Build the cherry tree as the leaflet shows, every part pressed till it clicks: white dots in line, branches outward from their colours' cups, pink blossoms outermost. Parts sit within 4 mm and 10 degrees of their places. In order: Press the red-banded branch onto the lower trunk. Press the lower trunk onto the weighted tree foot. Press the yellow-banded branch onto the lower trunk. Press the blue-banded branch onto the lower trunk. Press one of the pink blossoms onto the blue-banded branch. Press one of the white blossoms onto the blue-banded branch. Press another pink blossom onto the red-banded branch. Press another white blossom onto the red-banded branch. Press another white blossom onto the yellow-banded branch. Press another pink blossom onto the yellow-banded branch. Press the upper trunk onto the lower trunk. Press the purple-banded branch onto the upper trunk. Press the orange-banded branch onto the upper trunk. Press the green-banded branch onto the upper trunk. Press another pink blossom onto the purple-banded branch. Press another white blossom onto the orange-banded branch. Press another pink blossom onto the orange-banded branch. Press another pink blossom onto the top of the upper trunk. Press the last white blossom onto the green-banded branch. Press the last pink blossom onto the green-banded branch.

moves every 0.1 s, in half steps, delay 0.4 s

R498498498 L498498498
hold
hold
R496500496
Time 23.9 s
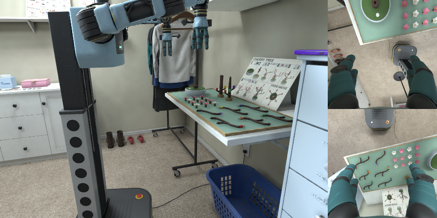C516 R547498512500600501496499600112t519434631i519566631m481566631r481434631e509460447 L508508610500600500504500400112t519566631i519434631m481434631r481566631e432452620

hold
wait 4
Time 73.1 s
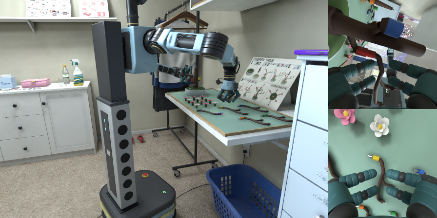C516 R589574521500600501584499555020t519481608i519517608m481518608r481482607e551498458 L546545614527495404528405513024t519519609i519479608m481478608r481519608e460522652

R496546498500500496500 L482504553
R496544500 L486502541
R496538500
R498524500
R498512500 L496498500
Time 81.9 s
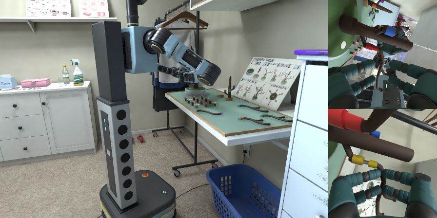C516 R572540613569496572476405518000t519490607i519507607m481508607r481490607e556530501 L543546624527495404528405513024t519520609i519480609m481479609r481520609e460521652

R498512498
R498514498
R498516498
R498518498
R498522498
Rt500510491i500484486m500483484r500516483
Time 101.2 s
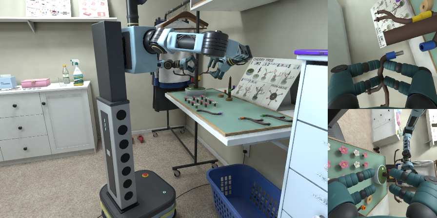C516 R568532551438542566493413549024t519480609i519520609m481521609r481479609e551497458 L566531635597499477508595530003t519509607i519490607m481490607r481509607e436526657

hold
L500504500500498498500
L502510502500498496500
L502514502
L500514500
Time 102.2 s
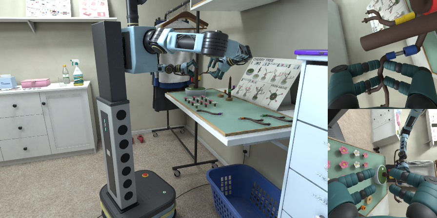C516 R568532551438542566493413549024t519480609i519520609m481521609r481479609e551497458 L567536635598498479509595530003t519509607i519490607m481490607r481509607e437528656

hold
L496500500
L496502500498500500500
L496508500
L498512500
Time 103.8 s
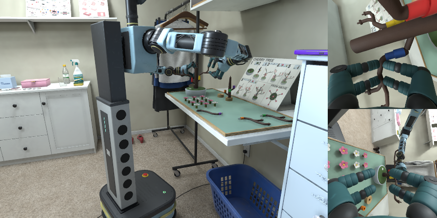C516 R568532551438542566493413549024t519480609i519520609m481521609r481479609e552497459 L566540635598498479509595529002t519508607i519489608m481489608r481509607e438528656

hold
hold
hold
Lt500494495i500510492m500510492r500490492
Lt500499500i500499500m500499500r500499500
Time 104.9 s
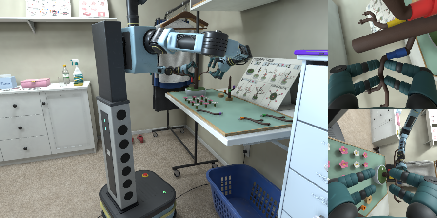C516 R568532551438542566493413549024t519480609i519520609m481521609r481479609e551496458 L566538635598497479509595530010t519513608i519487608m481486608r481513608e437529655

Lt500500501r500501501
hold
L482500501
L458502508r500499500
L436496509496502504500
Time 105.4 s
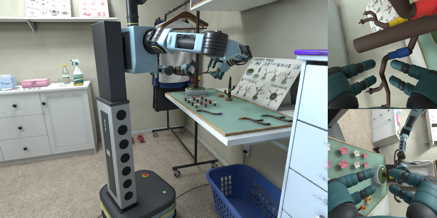C516 R568532551438542566493413549024t519480609i519520609m481521609r481479609e551497458 L566538635598498479509595530024t519521609i519480609m481481609r481521609e437529655

L428480509487504511500
L432464501479506521500
L446452492471508527500
L459446482469506531500
L467444475467504533500e477466513
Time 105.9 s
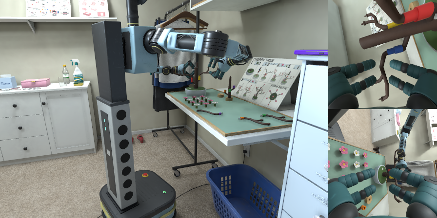C516 R568532551438542566493413549024t519480609i519520609m481521609r481479609e551497458 L558538636598500478506596527024t519520609i519480609m481481609r481520609e429526657

L470446465467500533500e482492501
L470448459467498533500
L474452455467494531500
L476456451467490531500
L480464445467486529500
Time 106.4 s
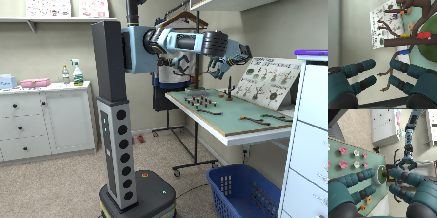C516 R568532551438542566493413549024t519480609i519520609m481521609r481479609e551497458 L548526632595518474482598502024t519520609i519480609m481480609r481520609e421517662

L482470443469484529500
L487478439469482529500
L489486437469480527500
L491498434467480527500
L493508434467478525500
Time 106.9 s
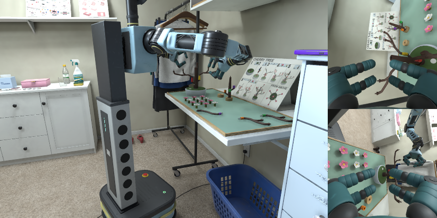C516 R568532551438542566493413549024t519480609i519520609m481521609r481479609e551497458 L544519622592531475463590478024t519520609i519480609m481480609r481520609e423520661

L495520432469478525500
L497532432469476525500
L497542432469474523500
L495550432469474523500
L493556434469474521500
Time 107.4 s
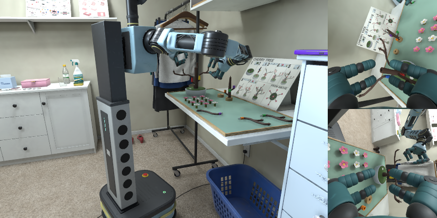C516 R568532551438542566493413549024t519480609i519520609m481521609r481479609e551497458 L543520607587545480452571449024t519520609i519480609m481480609r481520609e436528656

L491564438469472521500
L489572441469472521500e517548443
L486578445469472521500e507546442
L486582449469472521500e497544442
L484586453469470519500e487544439
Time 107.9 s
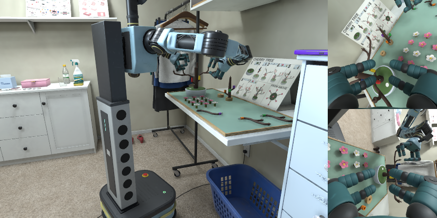C516 R568532551438542566493413549024t519480609i519520609m481521609r481479609e551497458 L542531594583554485454551427024t519520609i519480609m481480609r481520609e445539645

L484590455471470519500e479540441
L482592459471470519500
L484590463471470517500
L483588467471472517500
L485578471475476515500
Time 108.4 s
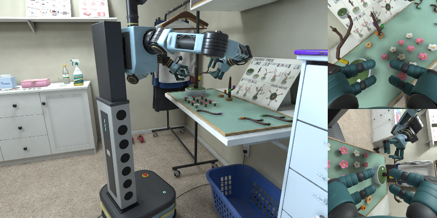C516 R568532551438542566493413549024t519480609i519520609m481521609r481479609e551497458 L540550583577563489467525409024t519520609i519480609m481480609r481520609e444549632

L487562477479480511500
L489542485486486507500
hold
hold
hold
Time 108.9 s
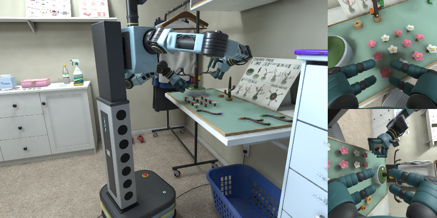C516 R568532551438542566493413549024t519480609i519520609m481521609r481479609e551497458 L537568576571570491484503401024t519520609i519480609m481480609r481520609e438555621

hold
L500510500t500499499i500502499m500502499r500498499e504498506
L502522502t500495498i500506497m500506497r500493497
L502530502502500500500t500498499i500503499m500503499r500497499
L502530502t500495497i500507496m500507496r500493496
L500530502t500501501i500498502m500497502r500502502
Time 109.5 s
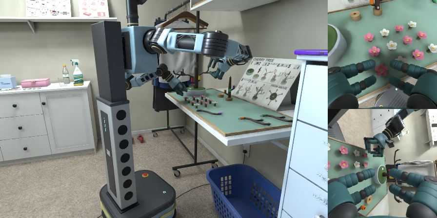C516 R568532551438542566493413549024t519480609i519520609m481521609r481479609e551497458 L537572575570571491487500401022t519520609i519481608m481481608r481520609e436556619

L500530500r500503502
L506524498
L516516497
L522508497
L524502497
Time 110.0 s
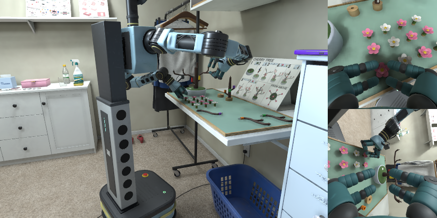C516 R568532551438542566493413549024t519480609i519520609m481521609r481479609e551497458 L537578575570571491487501401018t519517608i519483608m481483608r481517608e435556619

L516500499
hold
hold
hold
Lt500495500i500505500m500505500r500496500
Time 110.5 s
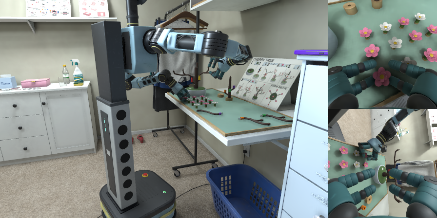C516 R568532551438542566493413549024t519480609i519520609m481521609r481479609e551497458 L542580574570571491487501401020t519518609i519482609m481481609r481518609e439556618

hold
Lr500495500
Lt500495500i500505500m500505500r500495500
Lt500495500i500505500m500505500r500496500
Li500505500r500495500
Lt500495500i500505500m500499500r500501500
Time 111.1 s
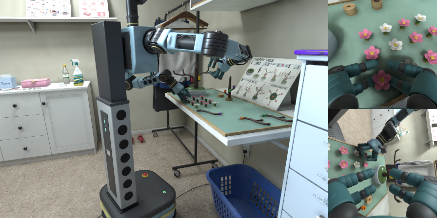C516 R568532551438542566493413549024t519480609i519520609m481521609r481479609e551497458 L542580575570571491487501401011t519513609i519486609m481485609r481515609e439556617

Lt500495500i500505500m500499500r500501500
Lt500499500i500501500m500501499r500499499
Lt500500499i500501498m500504498r500496498
Lt500501499i500501498r500496499
Lt500500499i500502498m500505498r500496498
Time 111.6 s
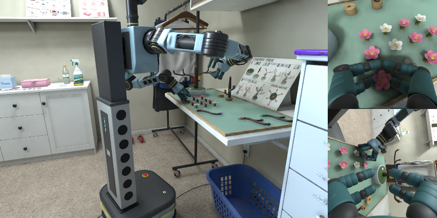C516 R568532551438542566493413549024t519480609i519520609m481521609r481479609e551497458 L542580575570571491487501401000t519506609i519493609m481487609r481513609e439556618

L498500500t500498498i500505496m500507496r500493496
Lt500496497i500506495m500509494r500492494
L498496500t500498498i500504497m500506496r500494496
L498474502t500501501i500499501m500502499r500498499
L502446504t500501501i500499501e522494507
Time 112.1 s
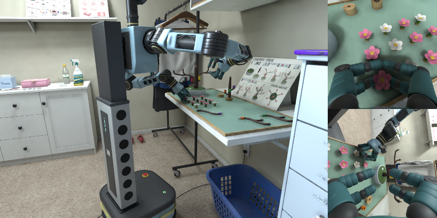C516 R568532551438542566493413549024t519480609i519520609m481521609r481479609e551497458 L542580575570571491487501401000t519507608i519493608m481488609r481512609e439556618

L513418517500496500500e538490508
L527402531500492500500e554488506
L538394546500486498500t500498499i500503498m500506497r500495497e562484503
L544396556500484498500t500496497i500506495m500509494r500492494e568480503
L545396560502482498500
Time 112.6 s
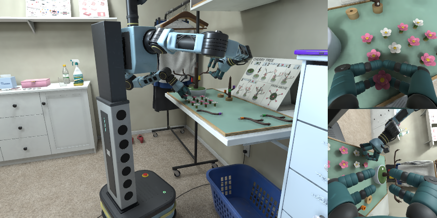C516 R568532551438542566493413549024t519480609i519520609m481521609r481479609e551497458 L544571576570571492488501401000t519508608i519493608m481488609r481512609e442555618

L543398566502480498500t500500499i500501500m500503498r500496498
L541402570502478496500t500501501i500499501m500502499r500498499
L537406576502476496500t500501501i500498501
L530410581502476496500i500499500e557462517
L524412589502474496500t500499499i500501499m500504497r500496498
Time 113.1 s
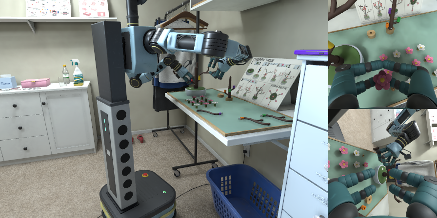C516 R568532551438542566493413549024t519480609i519520609m481521609r481479609e551497458 L552550587571570500499501400000t519506607i519494607m481489609r481511608e456551619

L520418595502472496500t500497498i500505497m500507496r500493496
L516424601500472498500t500496497i500506496m500508494r500491495
L515432605500470498500
L517440611500470498500t500500499i500501500m500504498r500497498
L519450615500468500500t500501501i500499501m500502499r500498499
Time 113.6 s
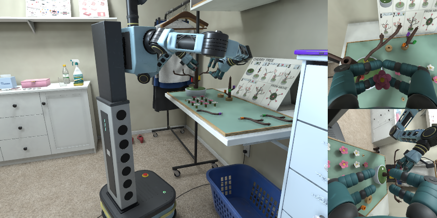C516 R568532551438542566493413549024t519480609i519520609m481521609r481479609e551497458 L560531606571569514517502402000t519507608i519493607m481489609r481512609e467543622

L521458617500466500500t500501501i500498501e527456531
L523466619500464500500i500499500
L525474621500464500500t500499499i500501499m500504497r500496497
L527486623500464500500t500497497i500505496m500507495r500493495
L529500621500464500500t500496497i500506496m500509494r500492494
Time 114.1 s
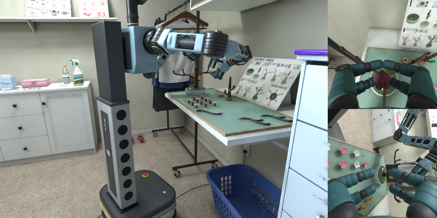C516 R568532551438542566493413549024t519480609i519520609m481521609r481479609e551497458 L564519630566569529539501408000t519508608i519493608m481488609r481512609e475535627

L529514615500466500500
L526524601500468502500t500500501i500501500m500504498r500497498
L519534573500476500500t500501501i500499501m500502499r500498499
L510536544500486500500t500501501i500498501
L501528520i500499500
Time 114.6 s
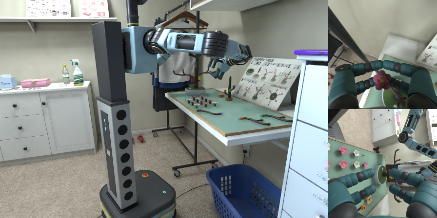C516 R568532551438542566493413549024t519480609i519520609m481521609r481479609e551497458 L570517656556571544562501421000t519506607i519495607m481489609r481511609e480525632

L498516508t500499500i500501499m500504498r500496498
Lt500497498i500505497m500507496r500493496
Lt500496497i500506496m500508494r500491494
hold
Lt500500499i500500499m500503498r500496498
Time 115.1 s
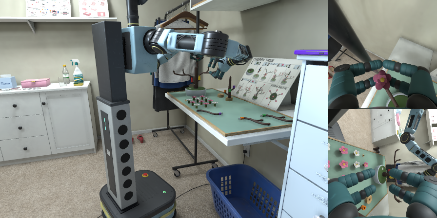C516 R568532551438542566493413549024t519480609i519520609m481521609r481479609e551497458 L573523667550571549570501428000t519508608i519493608m481488609r481512609e480523632

L494504502500498498500t500501501i500499501m500502499r500498499
L492508504i500498501e492504506
L492512504
L494512502t500499499i500501499m500504497r500496497
L494514500t500497498i500505497m500507495r500493495
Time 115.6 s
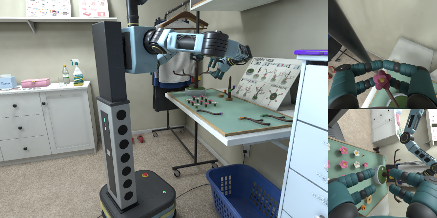C516 R568532551438542566493413549024t519480609i519520609m481521609r481479609e551497458 L573523667550571550570501429000t519507608i519494607m481488609r481512609e480524632

L496512500t500496497i500506496m500509494r500492494
hold
Lt500500499i500501500m500504498r500497498
Lt500501501i500499501m500502499r500498499
Lt500501501
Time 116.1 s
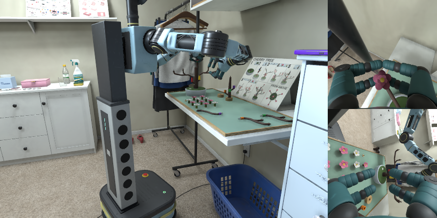C516 R568532551438542566493413549024t519480609i519520609m481521609r481479609e551497458 L572526667550571550570500429000t519506608i519494607m481489609r481511609e478525633

Li500499500
hold
L496500500t500502500i500498500m500501499r500499499
L496502500t500505501i500494501m500498500r500502500
L488504491t500508501i500492501m500496500r500503500
L479502483i500493501r500503500
L471502477500498500500t500504500
L471502477
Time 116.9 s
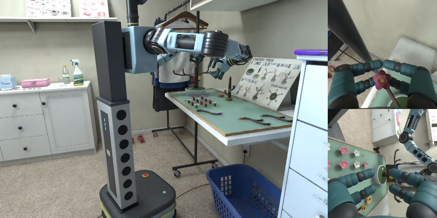C516 R568532551438542566493413549024t519480609i519520609m481521609r481479609e551497458 L572527667550571550570500429000t519509608i519492608m481488609r481512609e478526633

L479506483
L488512491
L496518498
L498522500
L496522500
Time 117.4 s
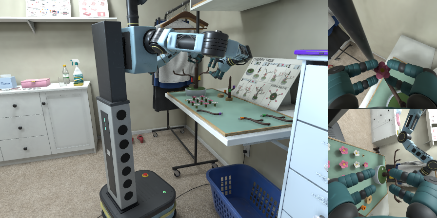C516 R568532551438542566493413549024t519480609i519520609m481521609r481479609e551497458 L568527663550571550571500430015t519516609i519485609m481484609r481516609e476530632

L496518500
L498504502
L500492504i500499502
L509488512t500502502
L519490523i500498502
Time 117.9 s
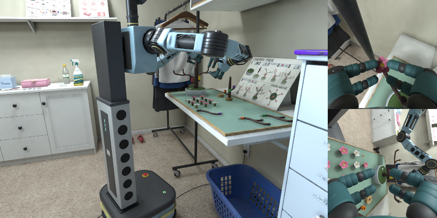C516 R568532550438542566493413549024t519480609i519520609m481521609r481479609e551497458 L568529662550570551571500430014t519515608i519485608m481484609r481516609e475531632

L523492525i500499501
L519494523t500499500i500500499
L511490515
L504486508
hold
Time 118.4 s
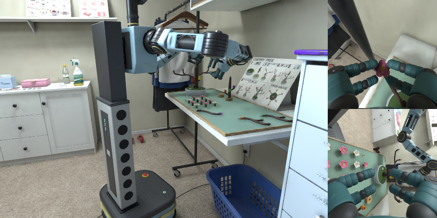C516 R568532551438542566493413549024t519480609i519520609m481521609r481479609e551497458 L570528665549571550571500430016t519517610i519484610m481484609r481516609e478528632

hold
L496494500
L496494500m500500499
hold
hold
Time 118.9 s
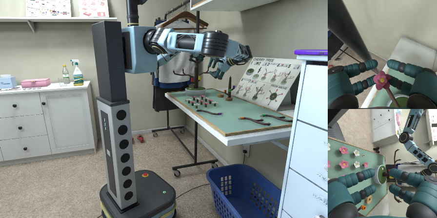C516 R568532551438542566493413549024t519480609i519520609m481521609r481479609e551497458 L572526667550571550571500430015t519515609i519484609m481484610r481516610e479525632

L496504500t500503500i500497501m500498499r500502499
L496512500m500498499r500503499e496502506
L492512496m500498499
L486508491i500499500
L479502483
L473496475r500499500
L471478473500502500500r500499500
L475456469500504500500
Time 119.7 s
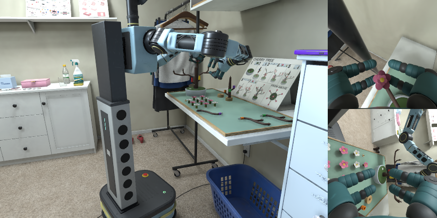C516 R568532551438542566493413549024t519480609i519520609m481521609r481479609e551497458 L572527667550570551571500430020t519518609i519482609m481481609r481519609e478527633

L476444449500516500500
L477446423500528500500
L474464399502540500500
L475484387502544500500e485524487
L475504383502544500500e481530485
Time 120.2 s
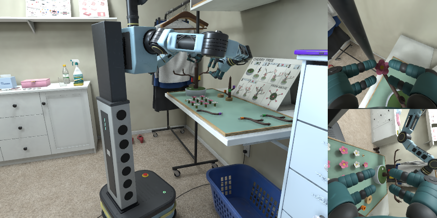C516 R568532551438542566493413549024t519480609i519520609m481521609r481479609e551497458 L567523661551570550570500428020t519518609i519482609m481481609r481518609e477529632

L475518381502544500500
L477530381502544502500
L477536381500544502500
L479542385500542502500
L479548385500542502500
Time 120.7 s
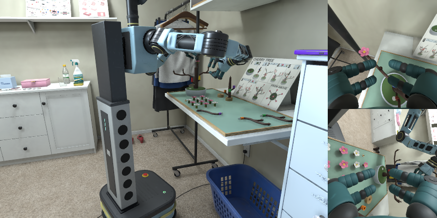C516 R568532551438542566493413549024t519480609i519520609m481521609r481479609e551497458 L563518639563569535547502412020t519518609i519482609m481481609r481518609e473534629

L481554389500542502500e471532481
L481560391498540502500e469530483
L479568395498540502500
L474572399498538502500
L468576403498538502500
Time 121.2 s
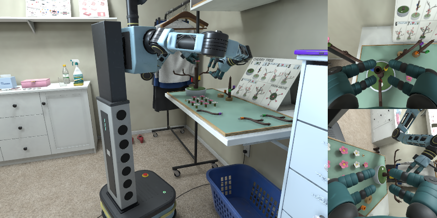C516 R568532551438542566493413549024t519480609i519520609m481521609r481479609e551497458 L559528611571569513514504401020t519518609i519482609m481481609r481518609e468542624

L466578406498538502500
L462582410498536502500
L460582414498536502500
L458584416496534502500
L456584418496534500500e454516500
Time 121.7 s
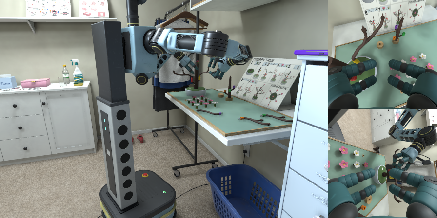C516 R568532551438542566493413549024t519480609i519520609m481521609r481479609e551497458 L554543589571570493486503401020t519518609i519482609m481481609r481518609e459549620

L455580422496532500500
L459574430498530500500
L464562444498526502500
L474548459498520502500
L483526475
